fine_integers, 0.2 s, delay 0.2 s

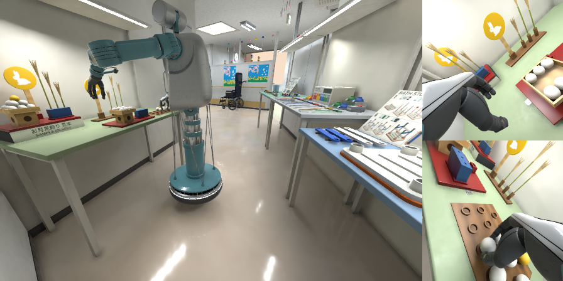R 323 -399 782, 0 0 -100, 98 17 0, 18, tips 15 24 124, 15 70 125, 7 44 70. L 536 187 953, 0 -1 -100, -94 35 0, 56, tips 15 -11 124, 21 -82 125, 4 -82 125. Base. Camera -155 1148 1036, 1 -93 -37, -100 -1 -1
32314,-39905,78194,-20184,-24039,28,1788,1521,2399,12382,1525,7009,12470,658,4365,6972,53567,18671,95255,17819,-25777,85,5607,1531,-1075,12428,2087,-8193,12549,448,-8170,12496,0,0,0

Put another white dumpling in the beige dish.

34054,-35696,81892,-19140,-24948,-577,281,1583,3236,12199,1599,6209,12287,659,4366,6530,53548,18677,95231,17820,-25777,87,5649,1545,-1016,12423,2089,-8174,12549,454,-8162,12490,-3,17,-1
